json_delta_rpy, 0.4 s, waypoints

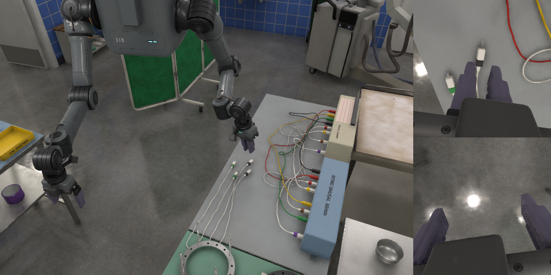R 585 -148 101, 0 0 -100, 0 -100 0, 94. L 184 461 85, -3 21 -98, 56 81 16, 18. Base. Camera 1197 501 996, -75 -16 -65, -19 98 -3

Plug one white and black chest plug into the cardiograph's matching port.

{"right": {"position": {"x": -0.1, "y": -0.3, "z": 0.0}}, "left": {"position": {"x": 10.5, "y": 6.0, "z": -65.6}, "rotation": {"roll": -7.7, "pitch": 5.0, "yaw": 1.0}}, "base": {"forward": 0.0, "left": 0.2, "turn_left": 0.0}}
